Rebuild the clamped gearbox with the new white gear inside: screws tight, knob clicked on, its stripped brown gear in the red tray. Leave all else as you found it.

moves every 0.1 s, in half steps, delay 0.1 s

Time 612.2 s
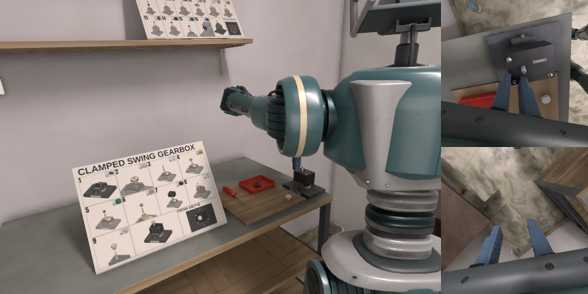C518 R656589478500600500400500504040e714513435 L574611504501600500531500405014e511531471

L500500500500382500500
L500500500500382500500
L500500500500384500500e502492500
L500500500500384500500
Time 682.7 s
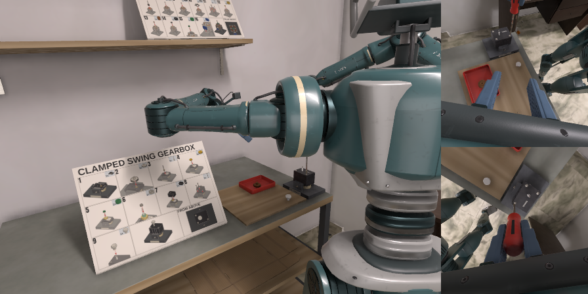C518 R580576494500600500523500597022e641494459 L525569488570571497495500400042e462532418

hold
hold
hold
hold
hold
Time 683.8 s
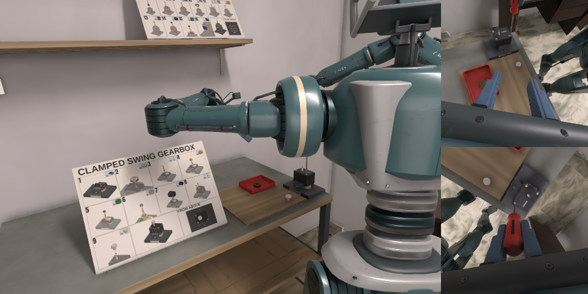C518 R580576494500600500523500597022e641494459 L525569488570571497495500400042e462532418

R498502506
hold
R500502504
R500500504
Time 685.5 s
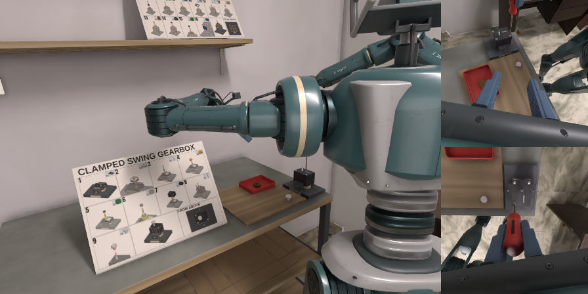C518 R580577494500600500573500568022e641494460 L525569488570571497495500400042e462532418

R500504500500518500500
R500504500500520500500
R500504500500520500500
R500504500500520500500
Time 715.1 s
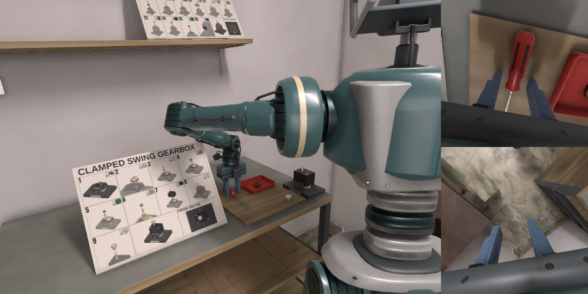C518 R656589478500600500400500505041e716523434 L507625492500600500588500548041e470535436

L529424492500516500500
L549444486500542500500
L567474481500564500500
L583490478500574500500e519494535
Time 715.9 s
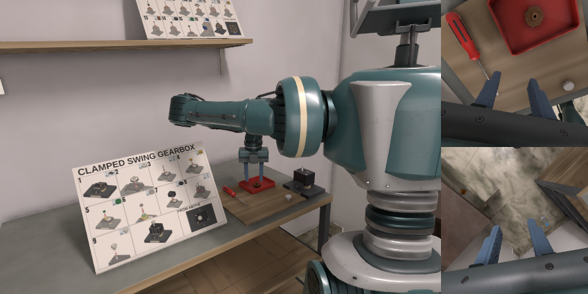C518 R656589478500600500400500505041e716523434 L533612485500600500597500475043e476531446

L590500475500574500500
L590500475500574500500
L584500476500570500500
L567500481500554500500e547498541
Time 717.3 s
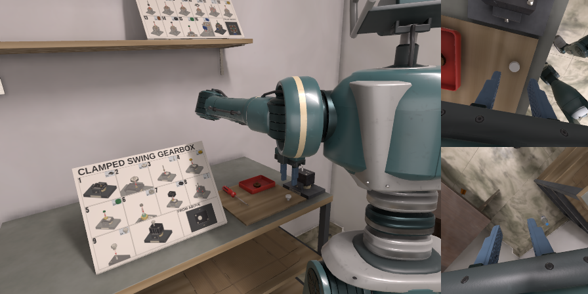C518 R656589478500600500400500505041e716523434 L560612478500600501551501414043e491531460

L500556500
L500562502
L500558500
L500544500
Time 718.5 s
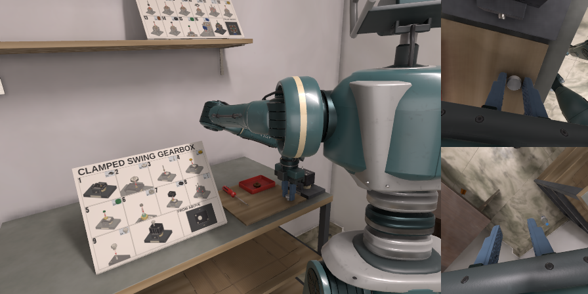C518 R656589478500600500400500505041e716523434 L560628478500600501551501414021e494541462

hold
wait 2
L500476500
L500448500e490470497
L500416500e488452495
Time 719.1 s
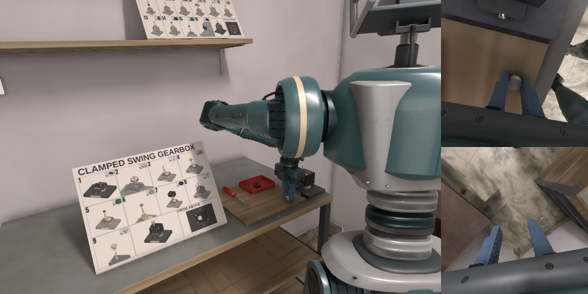C518 R656589478500600500400500505041e716523434 L560627478500600500551500414021e494540462

Re500500500 L502400504e487446493
L515396519e504450502
L531408536498500500500e521456513
L550436557
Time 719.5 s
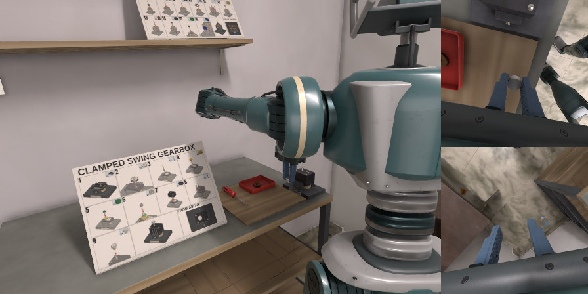C518 R656589478500600500400500505041e716524434 L562605481500600501551501414021e493527462

L565464574
L570486581
L566498577
L548512555
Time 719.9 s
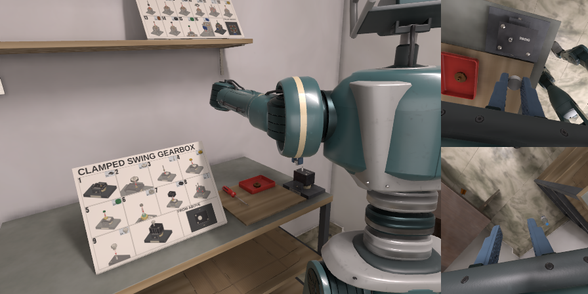C518 R656589478500600500400500505041e716523434 L575598497500600499551500414021e509526470

L526522532
L509518515
hold
hold
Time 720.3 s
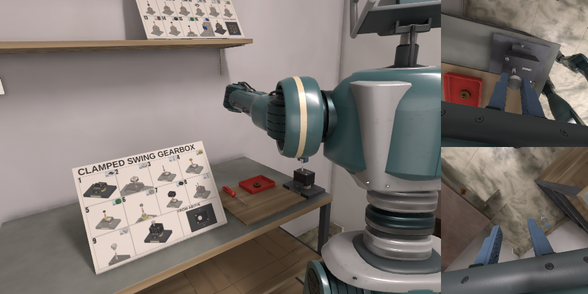C518 R656589478500600500400500505041e716523434 L580601503500600500551500414021e514529472

hold
L500500500
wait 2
L500502500
L500506500
L500512500
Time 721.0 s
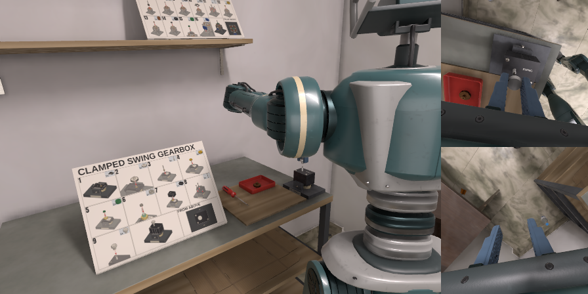C518 R656589478500600500400500505041e716523434 L580601503500600500551500414021e514529472

L502512500
L502512500
L500512500
L500512500
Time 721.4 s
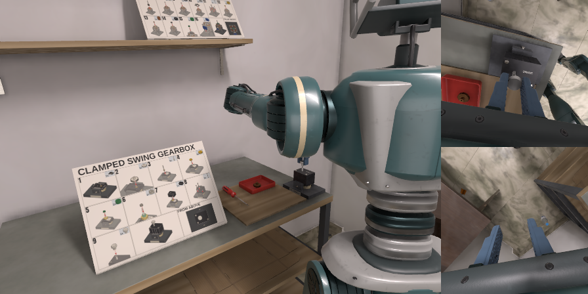C518 R656589478500600500400500505041e716523434 L580604503500600500551500414021e514530472

L500510500
L500510500
L500510502
L500512502
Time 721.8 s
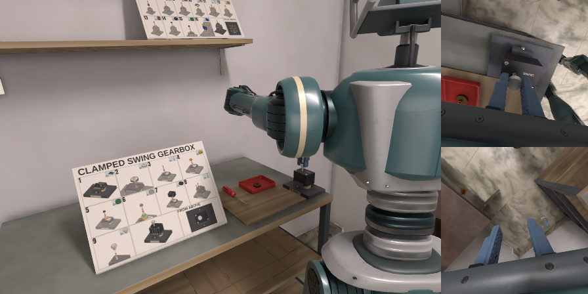C518 R656589478500600500400500505041e716523434 L580606503500600500551500414021e514531472

L500514500
L498514498
L500514498
hold
hold
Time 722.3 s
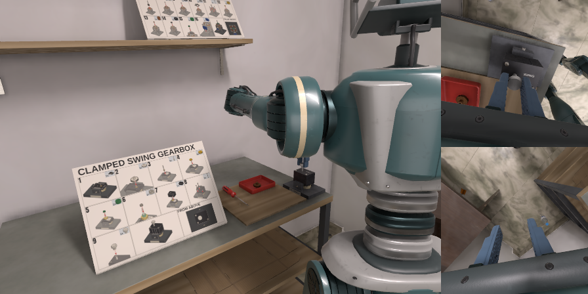C518 R656589478500600500400500505041e716523434 L580606503500600501551501414021e514531472

L498508500
L498502500
L500498500
L500492498
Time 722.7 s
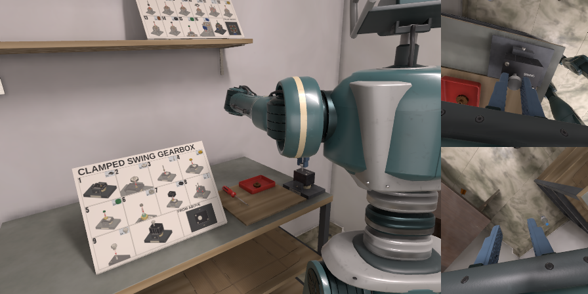C518 R656589478500600500400500505041e716523434 L580606503500600500551500414021e514531472

hold
hold
L500500500
hold
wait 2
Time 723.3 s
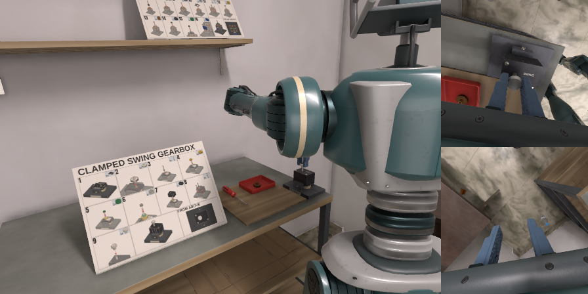C518 R656589478500600500400500505041e716523434 L580606503500600500551500414021e514531472

L500498498500500500540
L500498498500500500540
L500500500500500500540
L500502500500500500540
L500502500500500500540
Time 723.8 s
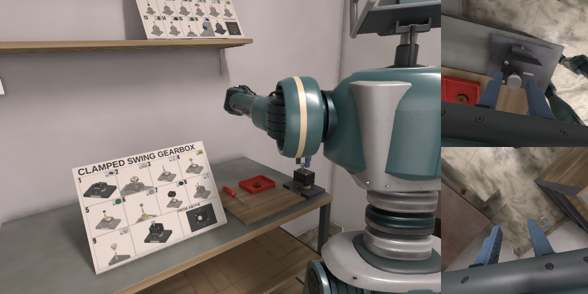C518 R656589478500600500400500505041e716523434 L580605503500600500551500414046e514531472

L500500500500500500539
hold
hold
hold
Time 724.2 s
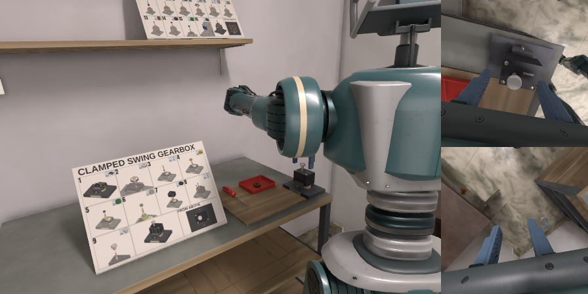C518 R656589478500600500400500505041e716523434 L580606503500600500551500414082e514531472

hold
hold
hold
L504516494500498500500
L507532487
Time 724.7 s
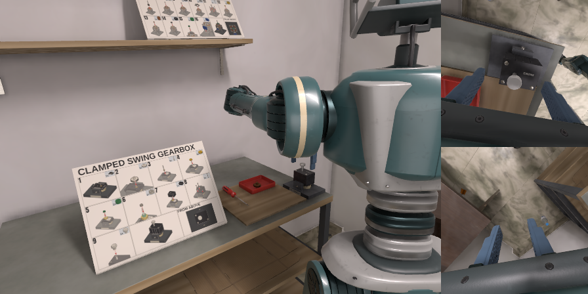C518 R656589478500600500400500505041e716523434 L580605503500600500551500414090e514531472

L507544487
L503548492
L502548496500498500500
L500540500
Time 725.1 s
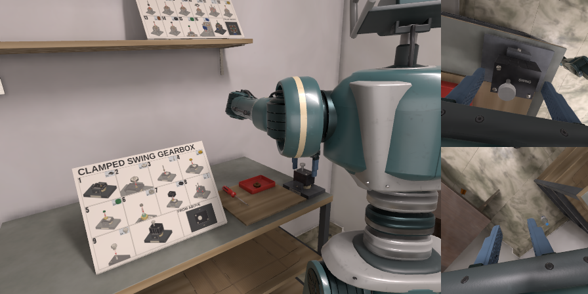C518 R656589478500600500400500505041e716523434 L581615500500600500552500415090e516537472

L500524502
hold
hold
L500500500500500500460
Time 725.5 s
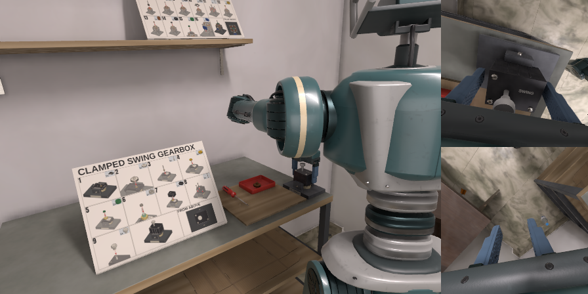C518 R656589478500600500400500505041e716523434 L581619501500600500553500415090e516538472

L498500500500500500460
L498500500500500500460
L500500500500500500460
L500500500500500500460
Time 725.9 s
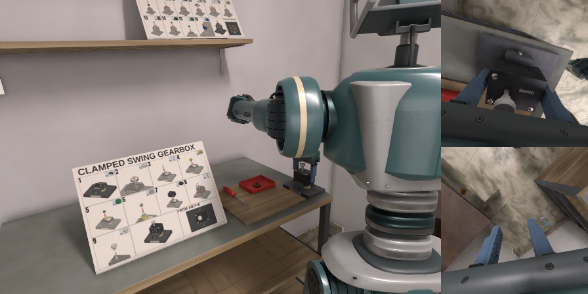C518 R656589478500600500400500505041e716523434 L581619501500600500553500415070e516538472

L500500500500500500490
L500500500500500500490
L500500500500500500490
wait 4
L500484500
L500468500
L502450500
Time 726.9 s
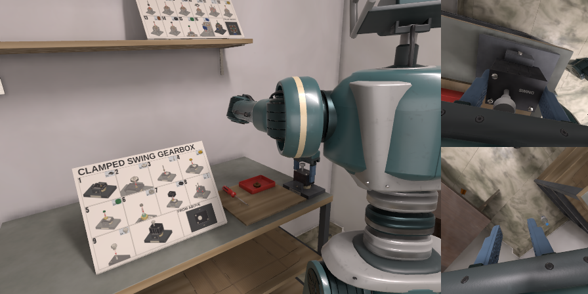C518 R656590478500600500400500505041e716523434 L581619501500600500553500415068e516538472

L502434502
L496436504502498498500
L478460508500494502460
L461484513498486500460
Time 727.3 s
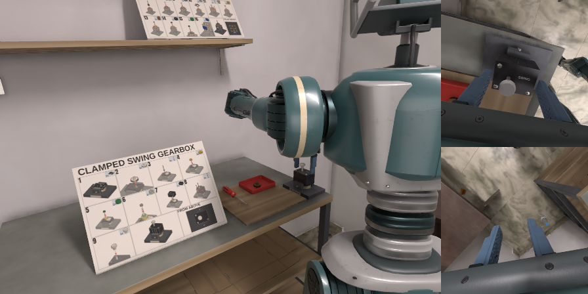C518 R656589478500600500400500505041e716523434 L580608501500600501554500416071e513532472

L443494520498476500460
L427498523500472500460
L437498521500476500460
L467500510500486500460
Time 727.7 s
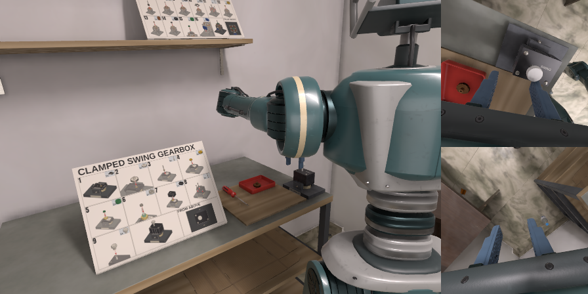C518 R656589478500600500400500505041e716523434 L570606504500600500565500424046e506532469

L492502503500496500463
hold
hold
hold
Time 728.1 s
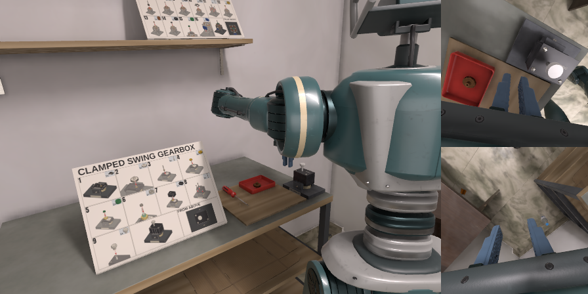C518 R656589478500600500400500505041e716523434 L566606506500600500569500428010e503532468

L502484500500500500540
L506470498500500500540
L518470493500506500540
L527482488500512500540
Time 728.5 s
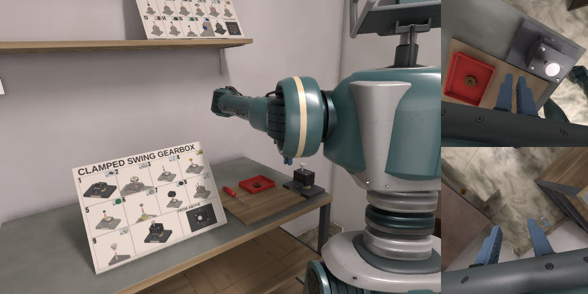C518 R656589478500600500400500505041e716523434 L566602505500600500569500428017e504530468

L535492487500516500540
L537498489500516500540
L537500487500516500540
L537500487500514500540
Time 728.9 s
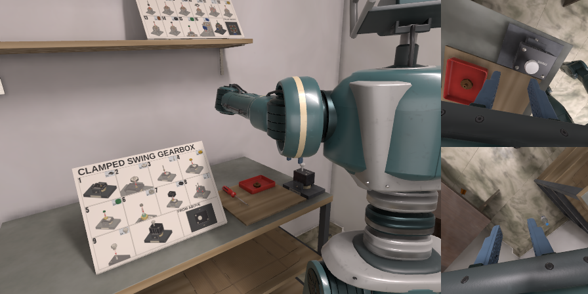C518 R656589478500600500400500505041e716523434 L574601503500600500560500420053e509530470

L535500487500512500532
L531500490500512500500
L518500495500508500500
L506500498
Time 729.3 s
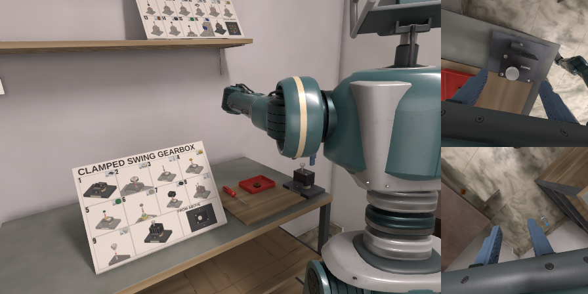C518 R656589478500600500400500505041e716523434 L580601501500600500554500416085e512530471

hold
hold
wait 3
L500516500
L500534500
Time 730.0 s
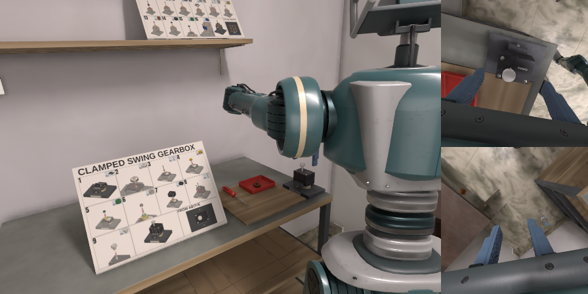C518 R656589478500600500400500505041e716523434 L581601501501600500552500415090e513530472

L500550500
L502554500
L500552500
L500546500
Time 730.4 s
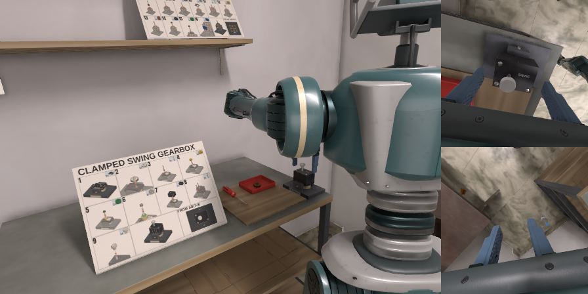C518 R656589478500600500400500505041e716523434 L581611500500600500553500415090e515536472

L500540500
L500534500
L500518500500500502500
L500506500
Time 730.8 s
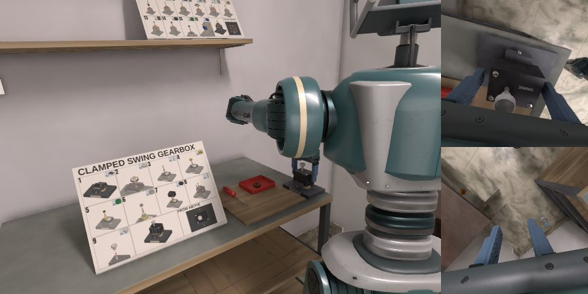C518 R656589478500600500400500505041e716523434 L581619501500600500553500415090e515539472

hold
L500500500500500500460
L500500500500500500460
L500500500500500500460
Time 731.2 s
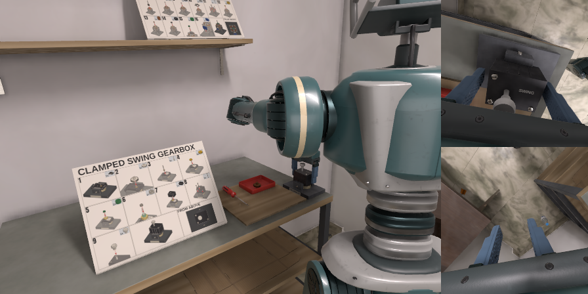C518 R656589478500600500400500505041e716523434 L581619501500600500552500415090e516540472

L500500500500500500460
L500500500500500500460
L500500500500500500490
L500500500500500500490
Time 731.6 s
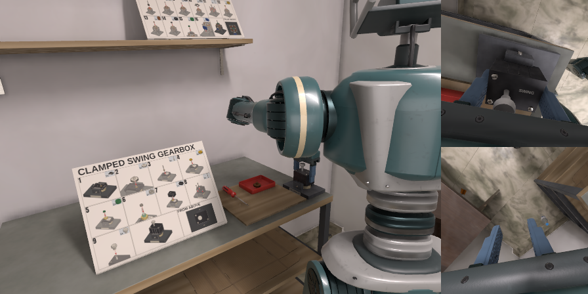C518 R656589478500600500400500505041e716523434 L581619501500600500552500415068e516540472

L500500500500500500490
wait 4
L500488500
L500478500
L500466500
L502454500
L504448502
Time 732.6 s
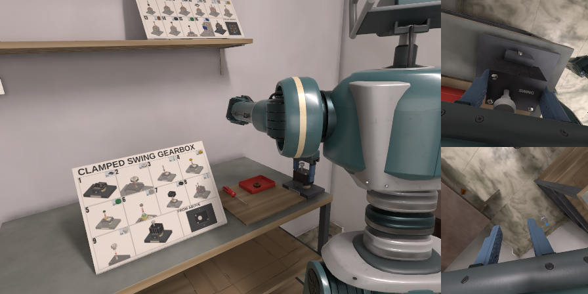C518 R656590479500600500400500505041e716523434 L581618500499600499552500415068e516539472

L504438502e490464499
L502442500e494464500
L502450500
L502470498
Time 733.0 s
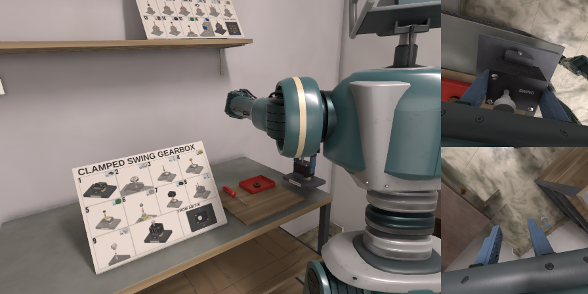C518 R656590478500600500400500505041e716523434 L581609501500600500553500415068e515534472

hold
hold
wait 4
L502484498
hold
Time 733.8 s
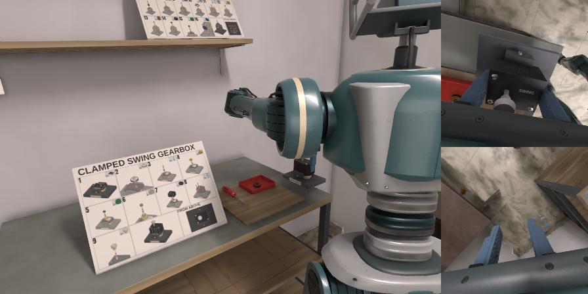C518 R656589479500600500400500505041e716524434 L581608501499600500552500415068e515533472

hold
L486480503500494498500
L469478512500490498500
L451478520502484500500
L442478524502480502500
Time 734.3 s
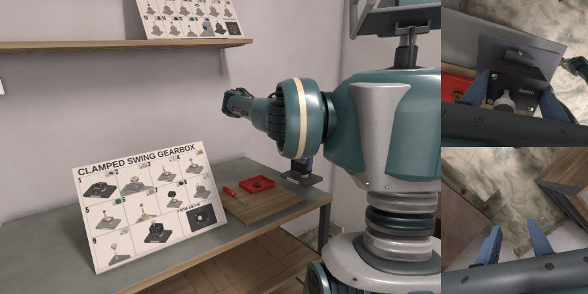C518 R656589478500600500400500505041e716524434 L577607502500600500556499417068e512533471

L432480525500474500500
L424480526500470500500
L421484524500468500500
L420484526502468500500
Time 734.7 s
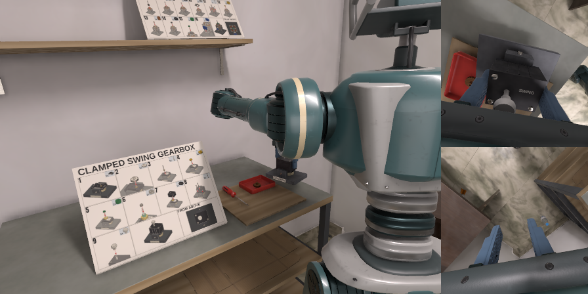C518 R656590479500600500400500505041e716524434 L562606507500600500571500430068e503532467

L422484526502470500500
L422482526500470500500
L423482524500468500500e469490480
L421484524502468500500e468488478
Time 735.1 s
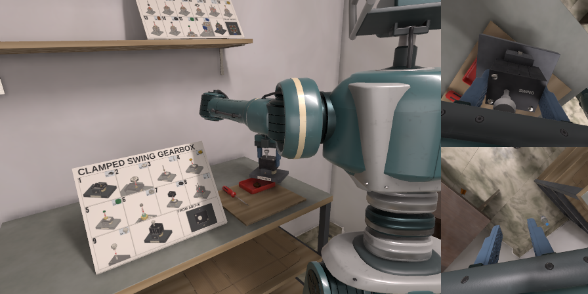C518 R656589479500600500400500505041e716524434 L543606514500600499587499451068e492532461

L422484526502470502500
L422484526500468500500
L422482526500468500500
L423482524502470500500
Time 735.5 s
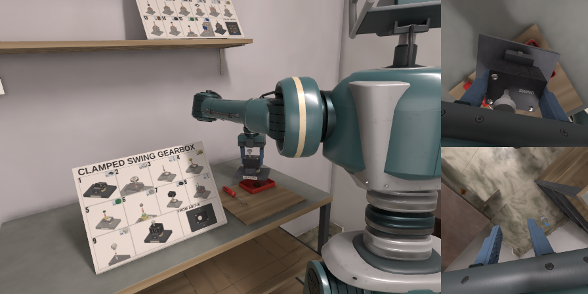C518 R656590479500600500400500505041e716523434 L526607519500600499596499472068e487532457

L421482524502470502500
L423482524500468500500
L421482524500468500500
L423482524502470500500
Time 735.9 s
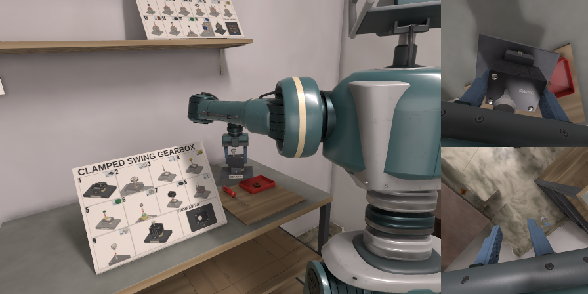C518 R656589479500600500400500505041e716523434 L511607523500600499600500493068e485533455

L421482518502468502500
L420482510502468500500
L420482500500466500500
L419482494500466500500
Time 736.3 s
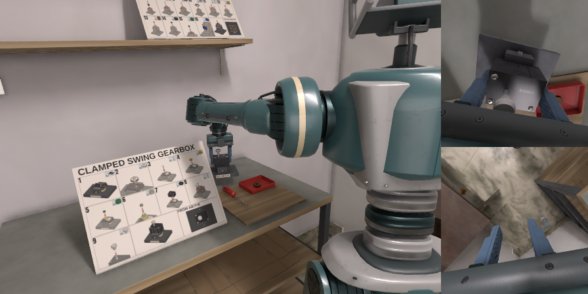C518 R656590479500600500400500505041e716523434 L494607527501600500599499516068e484534454

L421482484500468502500
L422482476502468502500
L423482467502468500500
L427482461500470500500e469488466
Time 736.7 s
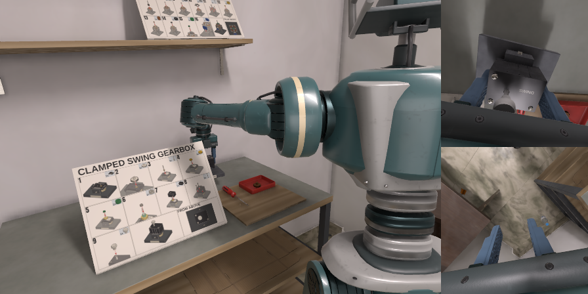C518 R656589479500600500400500505041e716523434 L475607522500600500591500542068e478535448

L429482459500470500500e471486466
L431482459500472502500
L435480459502474500500
L439482458500476500500
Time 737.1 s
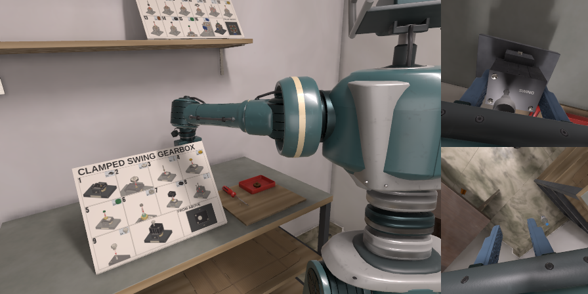C518 R656589479500600500400500505041e716523434 L460607513500600500580500560068e473534441

L443482458500480500500
L445482458500484500500
L447482456500484500500
L447482454500484502500
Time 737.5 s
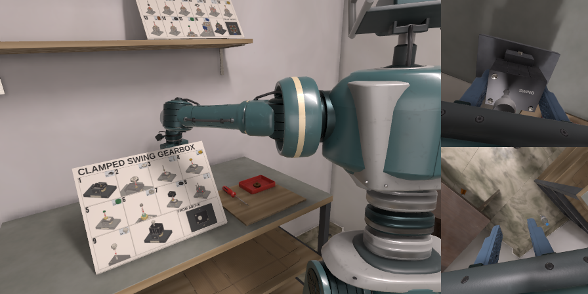C518 R656589479500600500400500505041e716523434 L448606505501600500571500570068e469534434

L451486455500486502500
L457490461502486500500
L470500474
L483508483500496500500
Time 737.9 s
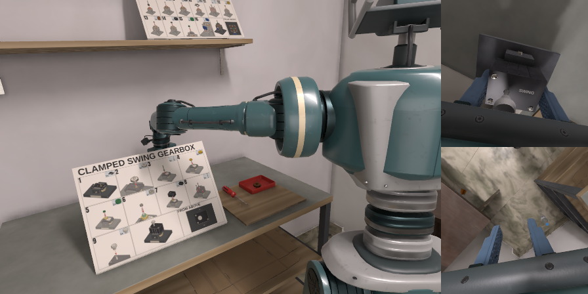C518 R656589478500600500400500505041e716523434 L438608497500600500564500577068e466534429

L495514492
L502512498
L504500498500500502500
hold
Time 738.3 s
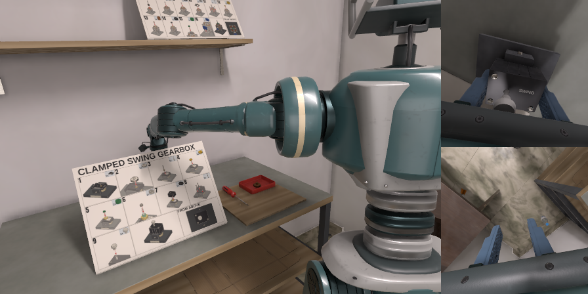C518 R656589479500600500400500505041e716523434 L437614496500600500564500577068e467536430

hold
hold
L502482500
hold
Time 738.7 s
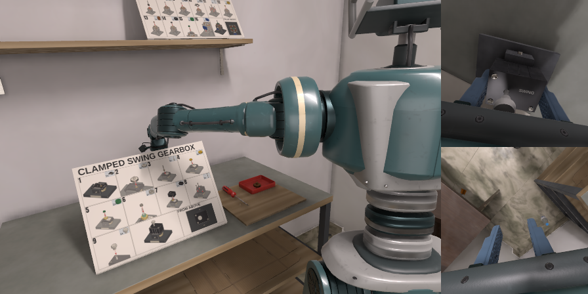C518 R656589478500600500400500505041e716523434 L437614496500600500564500577068e467536430

hold
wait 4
L504480498
hold
hold
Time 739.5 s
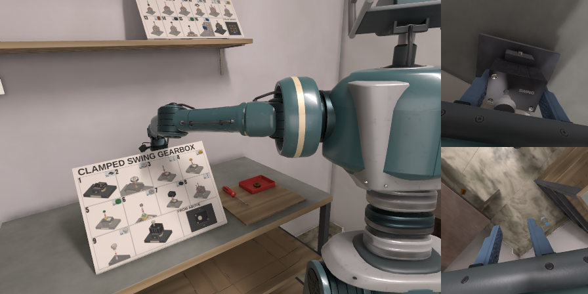C518 R656589478500600500400500505041e716523434 L437614496500600500564500577068e467536430

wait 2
L504486500
L504492500
L502494500
L502494498
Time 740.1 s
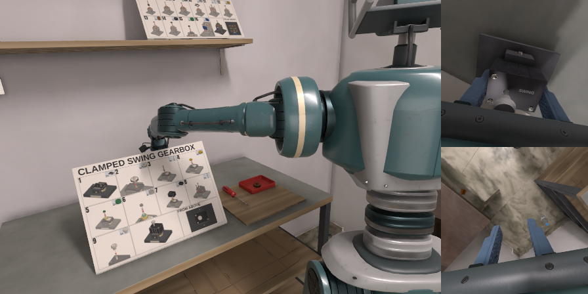C518 R656589478500600500400500505041e716523434 L438615496500600500564500577068e467537430

L502492498
L502492498
L502492500
L502494500
